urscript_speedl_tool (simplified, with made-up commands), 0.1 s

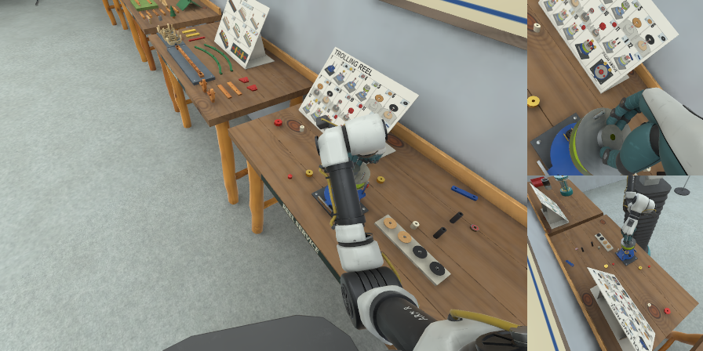R 253 524 486, 0 100 0, 59 0 80, 29, tips 15 24 124, 24 67 125, 7 68 125, -10 43 56, -22 42 51. Base. Camera 1555, 0 76 65, 100 0 0

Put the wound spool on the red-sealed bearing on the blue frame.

speedl(in_tool([0.002, 0.002, 0.009, 0.01, -0.01, -0.17]), a=5)
rq_move(218)
set_thumb([0.000, 0.000, 0.000])
set_index([0.000, 0.000, 0.000])
set_middle([0.000, 0.000, 0.000])
set_ring([0.000, 0.000, 0.000])
set_little([0.000, 0.000, 0.000])
set_base([0.000, 0.000, 0.00])
